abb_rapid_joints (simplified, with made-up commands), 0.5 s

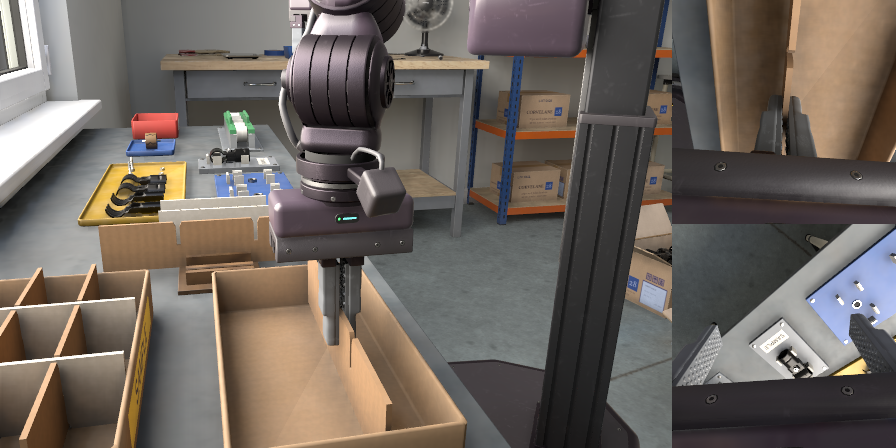R joints 143 -6 -137 102 -28 43 -161, 442 27 232, 0 0 -100, 0 100 0, 110. L joints 11 118 -87 87 -16 30 29, 102 701 51, -1 0 -100, 81 59 -1, 3. Torso joints 686. Base. Camera -74 1130 298, 37 -88 -31, -92 -39 1
T_ROB_R: MoveAbsJ [143.5,-5.9,-137.2,101.6,-28.0,43.1,-161.0], v10, fine, tool0;
T_ROB_R: g_MoveTo 110.0;
T_ROB_L: MoveAbsJ [10.7,117.7,-87.2,87.3,-15.5,29.5,29.4], v10, fine, tool0;
T_ROB_L: g_MoveTo 3.2;
Set_torso [686.1];
Set_base [0.0,0.0,0.0];

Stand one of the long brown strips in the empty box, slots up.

T_ROB_L: MoveAbsJ [10.7,116.8,-87.5,86.7,-15.2,29.3,29.4], v20, fine, tool0;
T_ROB_L: g_MoveTo 18.2;
Set_base [-0.1,-0.1,0.0];
